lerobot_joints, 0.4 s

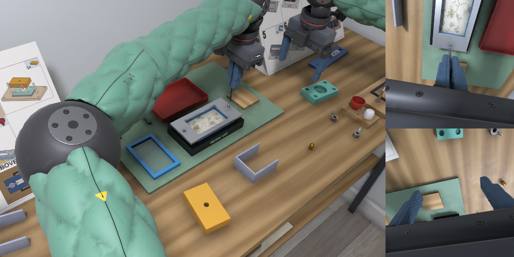R joints 108 70 -95 104 98 -99 -55, 718 -489 138, 0 0 -100, -100 -1 0, 100. L joints 106 -3 -96 72 -73 89 -18, 772 -302 134, 0 0 -100, 100 -4 0, 4. Torso joints 452. Base. Camera 302 246 667, 53 -48 -70, -63 -78 6
{"right_j1.pos": 108.0, "right_j2.pos": 69.6, "right_j3.pos": -95.3, "right_j4.pos": 104.3, "right_j5.pos": 98.4, "right_j6.pos": -99.1, "right_j7.pos": -55.3, "right_grip.pos": 91, "left_j1.pos": 106.3, "left_j2.pos": -3.3, "left_j3.pos": -95.8, "left_j4.pos": 71.6, "left_j5.pos": -73.2, "left_j6.pos": 88.6, "left_j7.pos": -18.5, "left_grip.pos": 3, "t1.pos": 451.8, "forward.pos": 0.0, "left.pos": 0.0, "turn_left.pos": 0.0}

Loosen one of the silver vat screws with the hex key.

{"right_j1.pos": 107.9, "right_j2.pos": 69.6, "right_j3.pos": -95.4, "right_j4.pos": 104.3, "right_j5.pos": 98.3, "right_j6.pos": -99.0, "right_j7.pos": -55.3, "right_grip.pos": 91, "left_j1.pos": 104.3, "left_j2.pos": -3.1, "left_j3.pos": -92.8, "left_j4.pos": 71.6, "left_j5.pos": -76.0, "left_j6.pos": 90.6, "left_j7.pos": -62.7, "left_grip.pos": 0, "t1.pos": 452.8, "forward.pos": 0.0, "left.pos": 0.1, "turn_left.pos": 0.0}
